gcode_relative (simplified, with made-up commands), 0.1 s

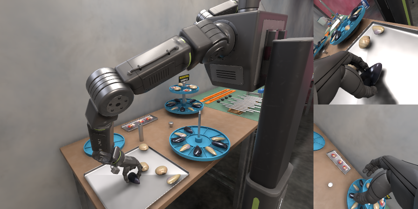R 414 -119 469, 0 0 -100, 98 17 0, 49, tips 13 9 104, 20 70 105, 5 70 105, -8 34 55, -18 33 50. L 280 384 20, 0 0 -100, 11 99 0, 36, tips 13 -13 104, 20 -59 106, 5 -64 105, -8 -34 55, -18 -33 50. Base. Camera -238 675 566, 71 -61 -35, -66 -75 -5

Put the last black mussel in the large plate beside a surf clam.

T1 G91 G1 X0.0 Y0.0 Z0.0 A0.0 B0.0 C0.0 S49.3
T2 G91 G1 X0.0 Y0.0 Z0.0 A0.0 B0.0 C0.0 S20.2
T2 M100 (thumb) -0.1 -3.6 0.1
T2 M100 (index) 0.1 -3.0 0.1
T2 M100 (middle) 0.0 5.2 0.1
